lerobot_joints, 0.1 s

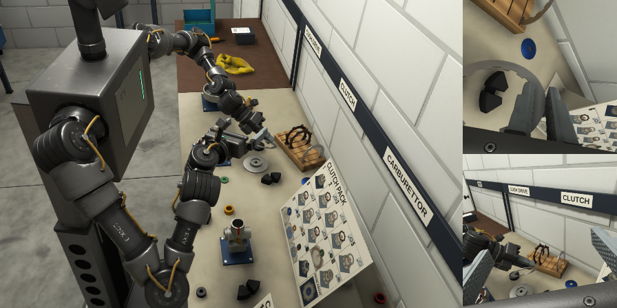R joints 36 24 -38 139 -42 -36 -116, 440 27 438, 45 89 -7, 89 -44 14, 110. L joints 38 65 -76 121 -1 -46 -39, 521 314 174, 77 -18 -62, 44 -56 71, 14. Torso joints 929. Base. Camera 483 -863 1105, -7 75 -65, 99 11 3
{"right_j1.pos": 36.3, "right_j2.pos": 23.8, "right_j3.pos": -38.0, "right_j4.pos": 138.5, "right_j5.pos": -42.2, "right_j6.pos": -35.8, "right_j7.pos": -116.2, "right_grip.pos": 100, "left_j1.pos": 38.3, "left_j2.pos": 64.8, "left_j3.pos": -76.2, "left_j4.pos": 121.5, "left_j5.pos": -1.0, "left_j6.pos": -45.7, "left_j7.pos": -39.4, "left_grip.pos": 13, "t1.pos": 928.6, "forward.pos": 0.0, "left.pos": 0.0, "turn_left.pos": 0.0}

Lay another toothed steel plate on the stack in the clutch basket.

{"right_j1.pos": 36.3, "right_j2.pos": 23.8, "right_j3.pos": -38.0, "right_j4.pos": 138.5, "right_j5.pos": -42.2, "right_j6.pos": -35.9, "right_j7.pos": -116.2, "right_grip.pos": 100, "left_j1.pos": 25.7, "left_j2.pos": 67.7, "left_j3.pos": -79.3, "left_j4.pos": 125.2, "left_j5.pos": 25.0, "left_j6.pos": -40.1, "left_j7.pos": -78.8, "left_grip.pos": 7, "t1.pos": 928.7, "forward.pos": 0.0, "left.pos": 0.0, "turn_left.pos": 0.0}
